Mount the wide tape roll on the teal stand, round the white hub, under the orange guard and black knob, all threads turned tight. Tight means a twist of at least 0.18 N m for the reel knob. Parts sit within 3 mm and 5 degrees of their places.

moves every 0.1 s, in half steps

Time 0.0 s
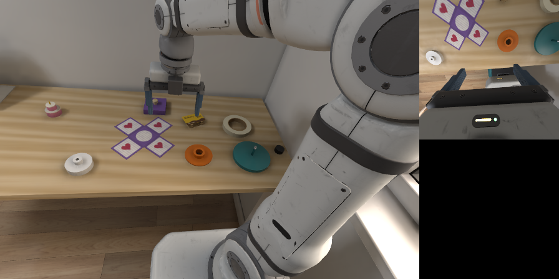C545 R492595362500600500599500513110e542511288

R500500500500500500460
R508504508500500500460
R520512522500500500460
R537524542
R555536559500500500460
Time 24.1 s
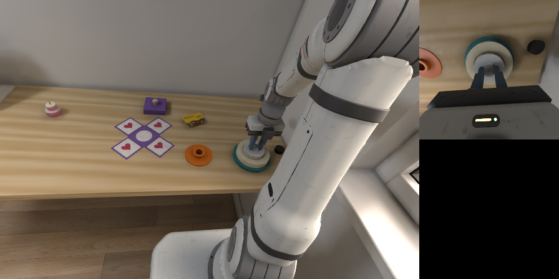C545 R562635376500600499599500513022e549514309

hold
R500510500
R500518500
R500520500
R500514500
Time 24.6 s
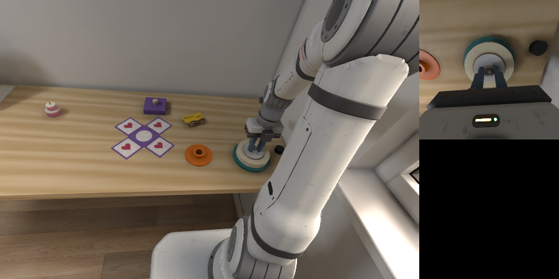C545 R562638376500600500599500513022e550514311

R500508500
hold
hold
R500504500500500500512
hold
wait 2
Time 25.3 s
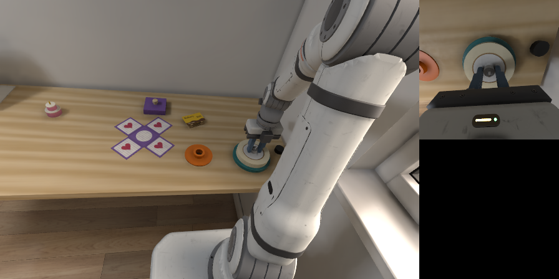C545 R562639376500600500599500512032e550515312

hold
R500498498
hold
hold
hold
R500478500
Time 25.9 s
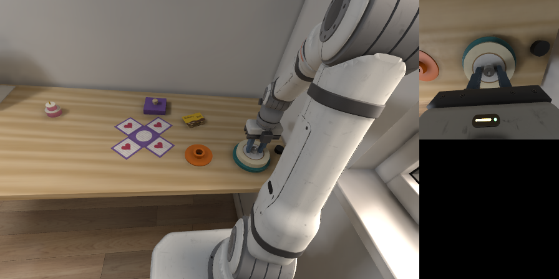C545 R562639376500600500599500512034e550515312

R494456500
R468442498
R436442497502500500523
R410456495
R396474491
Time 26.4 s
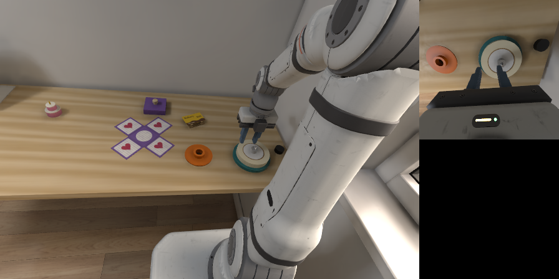C545 R551627375501600501599499512037e546512301

R388492493498500502500
R386502493
R388516493
R394530493
R414548495
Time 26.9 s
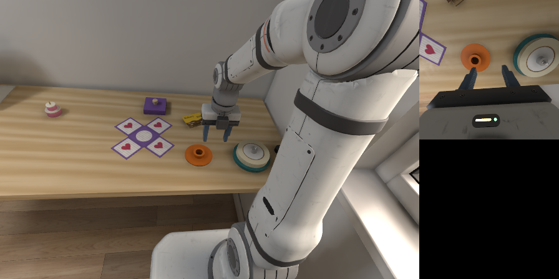C545 R523628373501600500599499513057e540512302

R438560497
R466554498
R486540500
R498520498
R500508498
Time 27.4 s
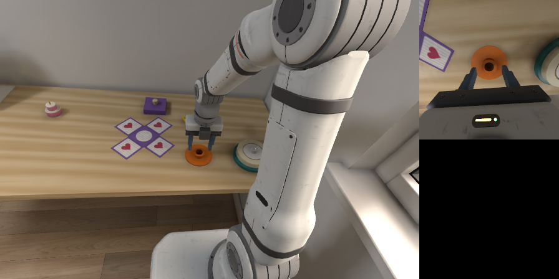C545 R514640372500600500599500512057e535515311

hold
hold
hold
R500510500
R500520500
R500526500
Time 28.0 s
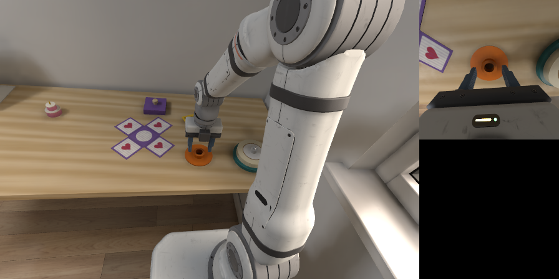C545 R514642372500600500599500512057e535515313

R500524500
R500522500
R500518500
hold
hold
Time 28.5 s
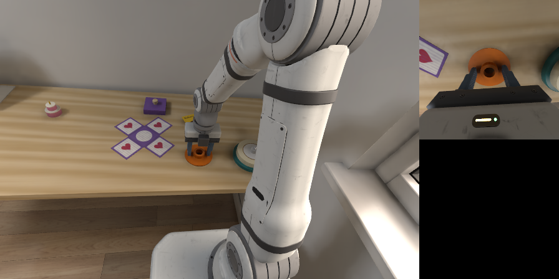C545 R514647372500600500599500512057e534516317

hold
R500500498500500500470
hold
R500500500
hold
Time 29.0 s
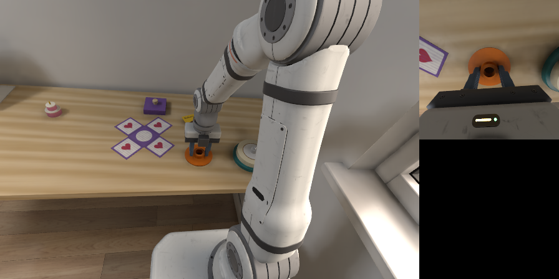C545 R514647372500600500599500512038e534516316

hold
hold
hold
hold
R500478500
R502454500
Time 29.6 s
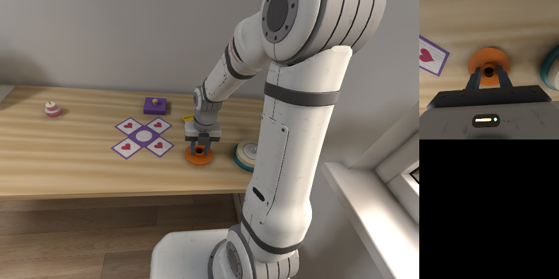C545 R514644372500600500599500512037e534516315

R510424500
R524408502
R556416503
R584438505
R604464507
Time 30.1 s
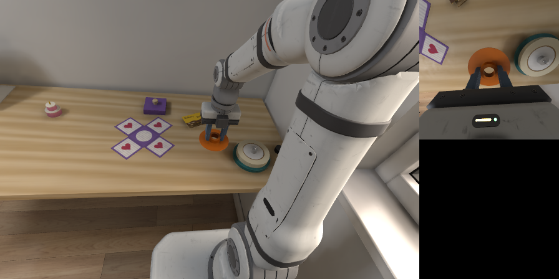C545 R527625373499600500599501512037e541512300

R612482507
R616496507
R614504509
R606510509
R594516507
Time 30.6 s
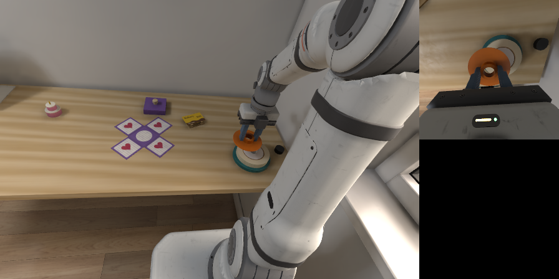C545 R555625375499600500599501512037e546512300

R566520505
R538520504
R516514502
hold
hold
hold
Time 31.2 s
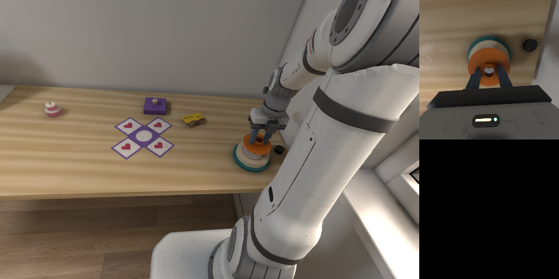C545 R562628376500600500599500512037e548513304

hold
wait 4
R500516500
R500532500
R500534500
R500524498
